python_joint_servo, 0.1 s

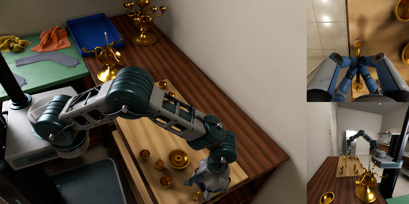R joints 68 -37 48 82 0 49 -82, 518 -391 53, 0 0 -100, 63 77 0, 8, tips 0 -13 155, 15 0 157, 0 15 156, -13 0 157. Torso joints 593. Base. Camera 223 -656 853, 24 65 -72, 94 -35 -1
arm.servo_j([1.186, -0.643, 0.840, 1.437, -0.005, 0.863, -1.424])
arm.gripper.move(0.008)
arm.move_thumb(0.000, -0.013, 0.155)
arm.move_index(0.015, 0.000, 0.157)
arm.move_middle(0.000, 0.015, 0.156)
arm.move_ring(-0.013, 0.000, 0.157)
torso.move(0.593)
base.move(0.000, 0.000, 0.000)

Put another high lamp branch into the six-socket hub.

arm.servo_j([1.186, -0.642, 0.841, 1.436, -0.004, 0.864, -1.425])
arm.gripper.move(0.000)
arm.move_thumb(0.000, 0.012, 0.137)
arm.move_index(-0.027, 0.000, 0.123)
arm.move_middle(0.000, -0.026, 0.123)
arm.move_ring(0.029, 0.000, 0.120)
